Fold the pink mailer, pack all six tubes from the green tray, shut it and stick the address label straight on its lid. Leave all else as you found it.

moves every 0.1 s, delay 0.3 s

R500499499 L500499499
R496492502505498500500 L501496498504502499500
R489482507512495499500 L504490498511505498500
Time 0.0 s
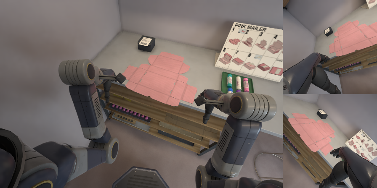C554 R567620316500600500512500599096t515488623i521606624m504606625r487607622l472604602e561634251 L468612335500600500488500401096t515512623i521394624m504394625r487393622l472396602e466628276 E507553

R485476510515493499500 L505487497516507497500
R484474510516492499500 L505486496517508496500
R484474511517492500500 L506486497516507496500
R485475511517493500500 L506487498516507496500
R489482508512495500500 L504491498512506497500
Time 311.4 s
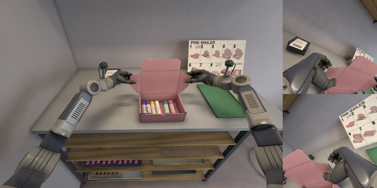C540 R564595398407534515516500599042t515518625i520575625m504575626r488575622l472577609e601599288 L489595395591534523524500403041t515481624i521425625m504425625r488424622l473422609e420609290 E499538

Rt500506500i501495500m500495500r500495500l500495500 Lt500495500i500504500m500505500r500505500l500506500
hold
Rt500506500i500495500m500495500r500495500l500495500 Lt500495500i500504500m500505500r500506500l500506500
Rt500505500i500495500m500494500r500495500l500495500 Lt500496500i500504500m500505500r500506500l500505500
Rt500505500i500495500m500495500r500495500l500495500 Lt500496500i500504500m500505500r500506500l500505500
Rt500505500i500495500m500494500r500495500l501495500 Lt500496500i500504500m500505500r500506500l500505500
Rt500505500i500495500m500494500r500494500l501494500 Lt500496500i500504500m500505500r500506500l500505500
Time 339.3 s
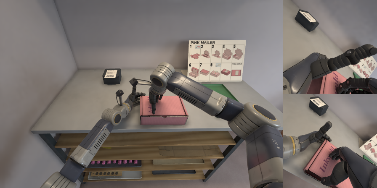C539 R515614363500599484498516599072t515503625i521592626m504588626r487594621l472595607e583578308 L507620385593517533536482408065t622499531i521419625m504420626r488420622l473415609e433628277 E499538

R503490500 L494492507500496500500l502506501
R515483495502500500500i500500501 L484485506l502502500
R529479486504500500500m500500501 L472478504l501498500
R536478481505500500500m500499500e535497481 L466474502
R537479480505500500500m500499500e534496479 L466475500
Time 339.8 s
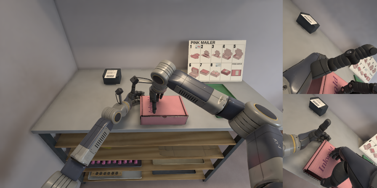C540 R516611362500599483498517599079t515500624i521594625m504594625r487594621l472595607e583577308 L505618387592517536539482410065t622499531i521419625m504420626r488420622l473420610e434628277 E499538

R525486487503500500500 L477483500l501499499
R510494495 L491494500l501499499
hold
hold
R506495498501497500500t500504500i500499499m500497500r500497500 L493496504503499507500t499503510i500503500m500503499r500502500l500502500
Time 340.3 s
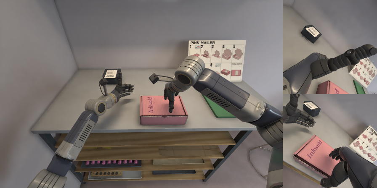C539 R532601355500600491498509600078t515500624i521594626m504593625r487594621l472595607e599575300 L489607389592517536539482410065t622499531i521419625m504420626r488420622l473417609e426624279 E499538

R514491497502494501500t500506500i500497499m500495500r500495500l500498501 L487492509505498514500t485512543i500511501m500510500r500510500l500511500
R517489498502493502500t500506500i500496500m500495500r500495500 L484491511506497516500t461515568i500510500m500505500r500505500
R516489498502493502500t500506500i500494500m500495500r500495500l500498501 L485493511506497516500t432509572i500505500m500505500r500505500l500503500
R516489498502493502500t500505500i500493500m500495500r500495500l501496501 L485494511506498516500t410492553i500502500m500503500r500503500l500501500e491487511
R516489498502493502500t500505500m500495500r500495500l501496501 L485493511506498517500t429486526i500501500m500504500l500501500e491486511
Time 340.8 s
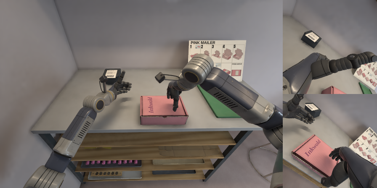C539 R537599355500600493492507599071t515504624i521591625m504590625r487591621l472594607e602576297 L485605392588527539543492410065t616506558i521426626m504425625r488425622l473423609e424622280 E499538

R516489498503494502500t500505500i500494500m500495500r500495500l500495501 L485492511506498516500t459488508e494487510
R516489498502494502500t500505500i500494500m500495500r500495500l500494500 L485493511506498516500t487491500m500501500e495488509
R516489498502493502500i500494500m500495500r500495500l500494500 L485493511506497516500t497489500e495488508
R516489498502493501500t499504500i500495500m500495500r500495500l500495500 L485493511506497516500t499488500l500501500
R517489497502494501500t499504500i500495500m500495500r500495500l500495500 L485493510506498516500t500487500
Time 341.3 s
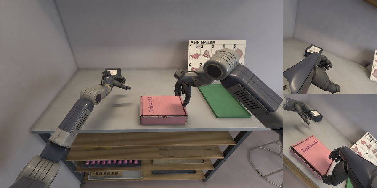C540 R546593355496600497479502598056t516512624i521582625m504582625r487583621l473588609e609578290 L477603399574548547545516412056t517501625i521430625m504430625r488429622l472427609e420615285 E499538

R517489498502494502500i500495500m500495500r500495500l500495500e508501489 L485493510506498516500t500487500
R516489498502493502500t500504500i500496500m500495500r500495500l500495500 L485494511506497516500t500497500i500501500
R516489498502493502500t500504500i500496500m500495500r500495500l500495500 L486494511506498516500t500489499i500506499m500503499
R516490498502494502500t500504500i500496500m500495500r500495500l500495500 L487494510506498516500t500496500i499500500m500499500
R516489498502494501500t500504500i500496500m500495500r500495500l500495500 L485493511506497516500t500491499i500502500m500501500
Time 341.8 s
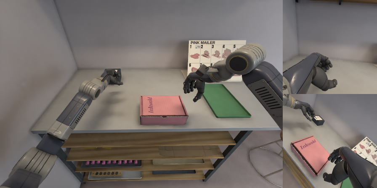C540 R555588354494600500467498594042t515517624i521574625m504575625r487575622l473579609e614579284 L467600406554563556540539417038t515483625i521430625m504430625r488429622l472428609e417610289 E499538

R516489498502493501500t500504500i500496500m500495500r500495500l500495500 L485494511506497516500t500498500i500497500m500499500
R516489497502493502500t500504500i500496500m500495500r500495500l500495500 L486494510507498516500
R516489497502494502500t500504500i500496500m500495500r500495500l500495500 L486495510506498516500i500498500m500499500
R516489498502494502500t500504500i500496500m500495500r500495500l500495500 L486495511506498516500
R516489498502493501500t500504500i500496500m500495500r500495500l500495500 L486494511506498516500e500492506
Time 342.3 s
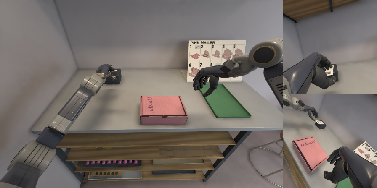C540 R564582354490599503455493589030t515523624i521568625m504567625r487568621l473571609e616580280 L458597413530569565528559424029t515476624i521432625m504431625r488429622l472428609e417605292 E499538

R516489498502493501500t500504500i500496500m500495500r500495500l500495500e503495497 L486495510506498516500e500493505
R516489498502493502500t500504500i500496500m500495500r500495500l500495500 L485495510506497516500e502494505
R515489498502494502500t500505500i500496500m500495500r500495500l500495500 L486495510506498515500
R508493498t500505500i500496500m500495500r500495500l500495500 L491497506504499509500
Rt500505500i500496500m500495500r500495500l500495500
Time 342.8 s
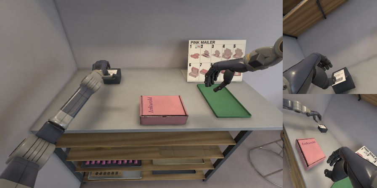C540 R573576353486599505444488582017t515529624i521562625m504559625r487560622l472563609e618579277 L450594419506567574510573432031t515476624i521430625m504430625r488429622l472428609e416601295 E499538

R499499499t500505500i500496500m500495500r500495500l500495500
Rt500505500i500495500l500495500
Rt500505500i500495500
Rt500505500i500495500r500499500
Rt500505500
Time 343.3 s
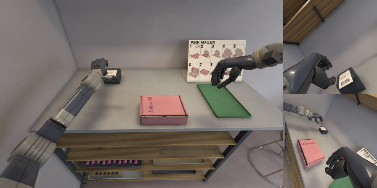C540 R576573353485599506441486580003t515536624i521556625m504552625r487552622l472555609e618578277 L447593422497564577502577436031t515476624i521430625m504430625r488429622l472428609e417600296 E499538

Rt500505498i500497499m500498499 L498499498
Rt502519492i499489495m500495497
Rt504533483i499481491m500491495 L499499499
Rt506540475i498476488m501489494
hold
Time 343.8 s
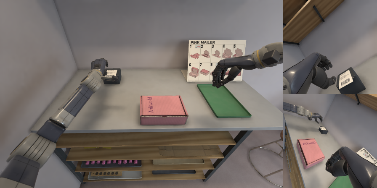C540 R576573353485599506441486580000t515541624i521552626m504550625r487551622l472553609e618578277 L446593422497564577503577436031t515476624i521430625m504430625r488429622l472428609e417600296 E499538

R499502499t507535477i499475487m502491495 L499501499
R499507499t506529481i498477488m503493496e499508501 L499507499e502508501
R500515498t505520490i498483492m502496498e500516501 L500516498e502517501
R500522499t505522488i498482492m502495497e499522501 L500523499e502522501
R499525499t505530481i498475488m500492495e499525500 L499525499e503523500
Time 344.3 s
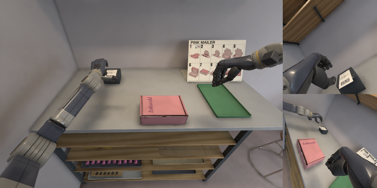C539 R576574353485599506441486580000t514550621i521552626m502547624r487551622l472553609e618578277 L446594422498564577503577436031t515476624i521430625m504430625r488429622l472428609e417600296 E499538

R499523499t505528483i498477489m500493496e499523500 L499523499e503522500
R499519498t505529481i497476488m500492495e500520501 L500519498e502519501
R499518498e500519501 L500517498e501518501
R499517499t505525485i497479490m501493496e499518502 L499517499e501517502
R500513499t506527483i497478489e499515503 L499513499e499515503
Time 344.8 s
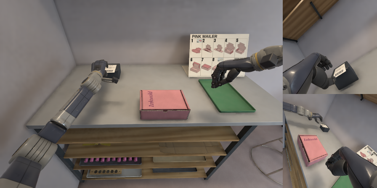C540 R576576353485599506441486580000t514550621i522553626m504548624r487551622l472553609e618579276 L446595422498564577503577436031t515476624i521430625m504430625r488429622l472428609e418600295 E499538

Rt506526485i497479490 Le499508503
Rt505522487i498481491m502494497
Rt505521488i498481491m502495497
R499500499t505521489
Rt506524486i498479490m502494497
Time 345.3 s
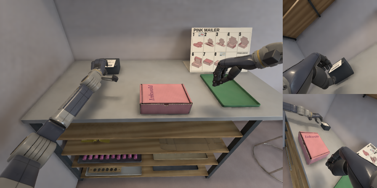C540 R576573353485599506441486580000t513551621i521552626m502547623r487551622l472553609e618578276 L446593422498564577503577436031t515476624i521430625m504430625r488429622l472428609e417600296 E499538

Rt506525485i498479490m502493497
Ri497479490m501493496
Rt505527483i497477489m501492496
Rt505526484i497477489
Rt505524485i497479490m501493496
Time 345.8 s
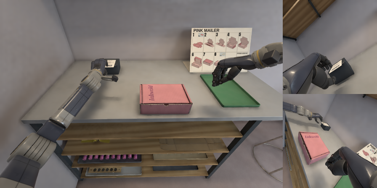C540 R576574353485599506441486580000t515550621i522553626m504548624r487551622l472553609e618578277 L446593422498564577503577436031t515476624i521430625m504430625r488429622l472428609e417600296 E499538

Rt505526484i497477489m500492496
hold
Rt505524486i496479490m501493496
Rt505525485
hold
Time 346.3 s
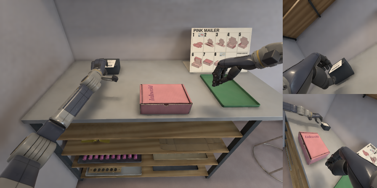C540 R576574353485599506441486580000t515551621i523552626m504548624r487551622l472553609e618578277 L446593422498564577503577436031t515476624i521430625m504430625r488429622l472428609e417600296 E499538

Rt504525484
Ri496479489
Rt504525484m500492496
Rt505526483i496478489m500492495
Rt506529481i497475488m500491495
Rt506529480i497475487
Rt505527482i497476488
Rt505523486i497479490m501493496
Rt505524485i497479490m501492496
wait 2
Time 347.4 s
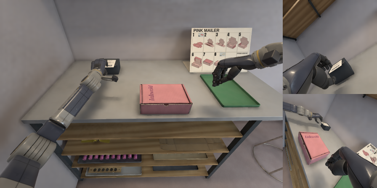C540 R576574353485599506441486580000t515552621i522552626m504548624r487551622l472553609e618578277 L446593422498564577503577436031t515476624i521430625m504430625r488429622l472428609e417600296 E499538

Rt505523486i497480490m500493496
Rt504522487
Ri497481491
hold
Rt506521488i498481491m502494497
Rt506522487m502493497
Rt506523486i497480490m502493496
Rt505524485i497479490m501492496
Rt505525484
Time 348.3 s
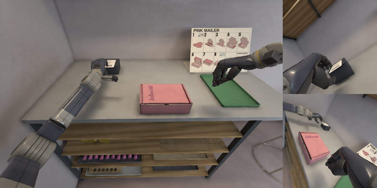C540 R576574353485599506441486580000t514552620i522551626m503548624r487551622l472553609e618578277 L446593422498564577503577436031t515476624i521430625m504430625r488429622l472428609e417600296 E499538

Rt506526483i496478489m501492495
Rt505521487i497481490m501493496
Rt505522486i497480490
Rt505527482i496478488m500491495
Ri496479489
Rt506525484i496480490
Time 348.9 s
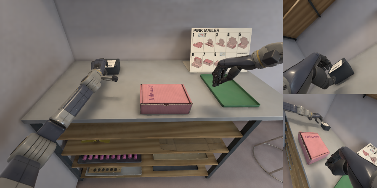C540 R576574353485599506441486580000t515552620i523550625m504548624r487551622l472553609e618578277 L446593422498564577503577436031t515476624i521430625m504430625r488429622l472428609e417600296 E499538

hold
Rt506523485i497480490m502492496
Rt505521487i497482491
Rt505523486i496481490
Rt505526483i496478489m499491495
Rt505527482m499491495
Rt505522486i496481491m500492496
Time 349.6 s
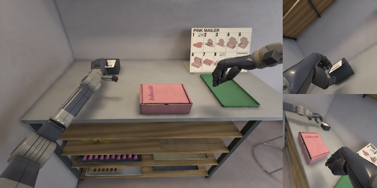C540 R576574353485599506441486580000t515553620i522550625m506548624r487551622l472553609e618578277 L446593422498564577503577436031t515476624i521430625m504430625r488429622l472428609e417600296 E499538

Rt504510495i498488495m502496498
Rt504512494i498487494
Rt504513493i497486493m501495497 L499500500
Rt501500500i495496498m500499499 L499502506
Rt504518489i495487493m501493496 L500504515
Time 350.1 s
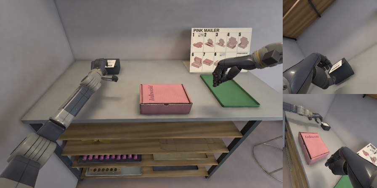C540 R576574353485599506441486580000t515555619i524549625m504548624r487551622l472553609e618578277 L446593422498564577503577436031t515476624i521430625m504430625r488429622l472428609e417600296 E499538

Rt507523485i498481490m501491495 L500506519
Rt507525483i497480489m502490494 L499506520
Rt506522486i497483491m502491495 L498504517
Rt506516490i498487493m503494497 L499501513
Rt506517489i498486493 L499499511
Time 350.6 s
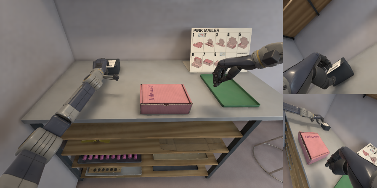C540 R576574353485599506441486580000t513557618i522546624m502548624r487551622l472553609e618578277 L446596429498564576503577436031t515476624i521430625m504430625r488429622l472428609e421598299 E499538

Rt506522485i497483491m501491495 L499499510
Rt506524483i497482490m500490494 L499500506
Ri497482490
L499498498
Ri496484491m498493496
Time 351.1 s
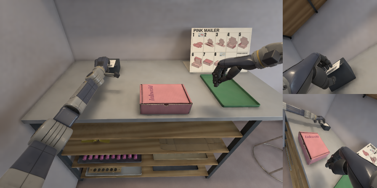C540 R576574353485599506441486580000t515558618i522545623m506548624r487551622l472553609e618578277 L446597437498564577503577436031t515476624i521430625m504430625r488429622l472428609e430592304 E499538

Ri497484491m499495498
hold
Rt507522484m501495498 Lt500496500i500504500m500505500r500505500l500505500
hold
Lt500496500i500504500r500505500l500505500
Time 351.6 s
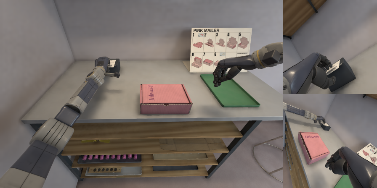C540 R576574353485599506441486580000t514559618i521545623m504545621r487551622l472553609e618578277 L446597437498564577503577436031t515476624i521430625m504430625r488429622l472428609e431592305 E499538

Ri498483491 Lt500496500i500504500m500505500r500505500l500505500
Rt507521485i498484491 Li500504500r500505500l500505500
Rt507520486 Lt500496500i500504500m500505500r500505500l500505500
Rt507519488i498485492m501498500 Lt500496500i500505500m500505500r500505500l501505500
Rt507520487i498485492 Lt500496500i500504500m500505500r500505500l501505500
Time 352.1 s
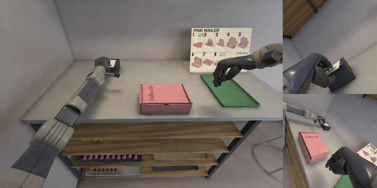C540 R576574353485599506441486580000t513559617i521545623m504543620r487551622l472553609e618578277 L446597437498564577503577436020t515471624i521436625m504437625r488436622l472435609e431592305 E499538

Rt507520485i498484491m500497499 Lt499496500i500505500m500505500r500505500l500505500
Rm500497499 Lt499496500i500505500m500499500r500505500l500504500
Rt506520486i498484491 Lt500496500i500505500m500499499r500505500l500504500
Rt507516490i498486493m501498500 Lt500496500i500501500r500505500l500504500
Rt507519487i498485492m501497499 Lt500495500r500501499
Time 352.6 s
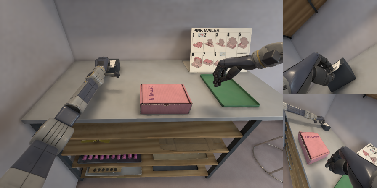C539 R576574353485599506441486580000t513560617i521545623m504543621r487551622l472553609e618578277 L446597437498564577503577436008t515465624i521442625m504442626r488444622l472443609e431592305 E499538

Rt506517488i498485492m500498499 Lt501493497i500505498m500503499r500503499l500501500
Rt505514491i498486493m500499500 Lt501492497i500506498
Rt506518488i498484492m500498500 Lt501491497i500508498m500504500r500503499l500501500
Rt506513492i498487494m500500501 Lt501491497i499508498m500503500r500504498
Rt505510494i499488494m500501501 Lt501489496i499508497
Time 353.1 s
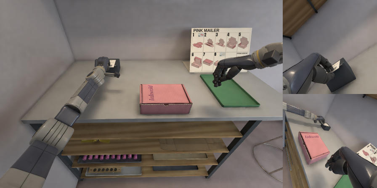C539 R576574353485599506441486580000t513561617i521545623m504542620r487551622l472553609e618578277 L446596437497564577502577436004t515462624i521444626m504442625r487446622l472447609e431592305 E499538

Rt505506497i499490495m500502501 Lt501488496i499509497m500503499
Ri499490495 Lt501487496r501503499
Rt506512492i499487493m500500501 L498502499499500500500
Rt506515490i498486492m500499500 Lt502486495i499510496m500504498
Ri496488493 Lt502485494i499511496r501504498
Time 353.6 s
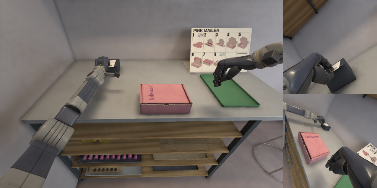C539 R576574353485599506441486580000t513560617i520546624m504542620r487551622l472553609e618578277 L446596437497564577502577436002t515461624i521445626m504443625r487447622l472448609e431592305 E499538

Rt505513491 L499502499
Rt506514491i498488494 Lt502484493i499512495m501505498
Rt506513492i498489495
Rt506512493m501499500 Lt502482493i499514494m501506497
Rt505507496i498491495m501501501
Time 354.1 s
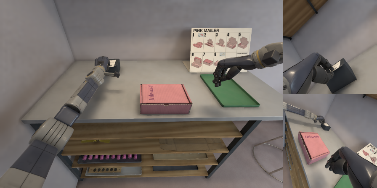C539 R576574353485599506441486580000t513562616i521543622m504542621r487551622l472553609e618578277 L446596437497564577502577436000t515460624i521445626m504443625r488447622l472448609e430592305 E499538

Rt505506497i498491495 Lt502481492i499515494m500506497
Rt504510494i497488494m500499500
Rt505516489i496487493m500497499 Lt502479491i499516493m500507497
Rt505514490m500498499
Rt504508495i498490495m501500500 Lt503478489i500517492m500508496r500505498
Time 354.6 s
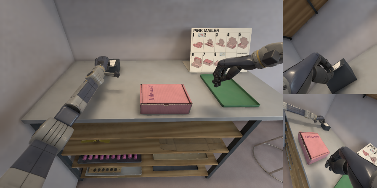C539 R576574353485599506441486580000t515562616i523544623m505543621r487551622l472553609e618578277 L446596437497564577502577436000t515459623i520445626m504444625r488447622l472448609e430592305 E499538

Rt505506497i498491496m500501501
Rt505512493i499488494m500499500
Rt506514490i499485492
Rt504505497i498491495m500502501
Rt505503498i499493496m500503502
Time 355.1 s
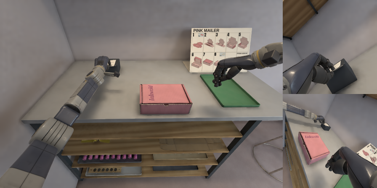C539 R576574353485599506441486580000t513562616i521545624m505541620r487551622l472553609e618578277 L446595437497563577502577437000t516459623i526447625m504445624r487447621l472448609e431592305 E499538

Rt506508495i499490495m500501501
Rt506515489i498485492m500499500 Lt502477490i492517492r501505498
Rt506516489 L499504497
Rt506512492i499488493m501500500 L500502494
Rt506508495i499491495m500501501 L500500491i490518491m501506497
Rt506511493i498489494m500500501 L500496487i490519490
R499498497501499500500t506517488i498485492m500498499 L501492484
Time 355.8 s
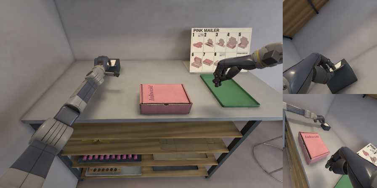C540 R576574353485599506441486580000t512563615i521543622m504541620r487551622l472553609e618578277 L446595437498563577502577437000t516459624i529447625m504445624r487448621l472448609e430592305 E499538

Rt507515489i499486492 L500489483i495519491r501506497
Rt506509495i498490495m501500501 L499488484500500500500t504478489i497515493r501505498e485498495
R499500500t506509494 L500486485r500500501
Rt506511493i499489494m501500500 L500483483i500512495r500499501
Rt504509494i498489494 L500481481501500500500t508478490i503510496
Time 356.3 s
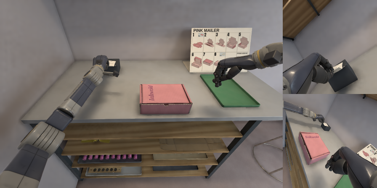C539 R576573353485599506441486579000t512564615i520542622m504542620r487551622l472553609e618578277 L446591431497564577502577436000t514458623i521449624m504446623r488452619l472448609e424594302 E499538

Rt504511493i498488493m500499499 L500480479
Rt505516488i498484491m500498499 L500480479501500500500i501513494r500501500
Ri498485491 L500479480502500500500t506478490i500514494m500507497l500501500
L500478480503500500500
Rt507514490i498487493 L500474481505500500500i497515493
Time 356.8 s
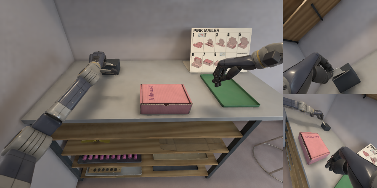C540 R576574353485599506441486579000t514564615i520543622m505541620r487551622l472553609e618579277 L446582421497563578502578437000t514457623i520448625m504446623r488452620l472448609e415594298 E499538

Rt507515490i498487493 L499469483508500500500e493500495
Rt507514490i498488493 L500473487508500500500
Rt506510493i498489494m500500501
L500497499
Rt506512491i498488493
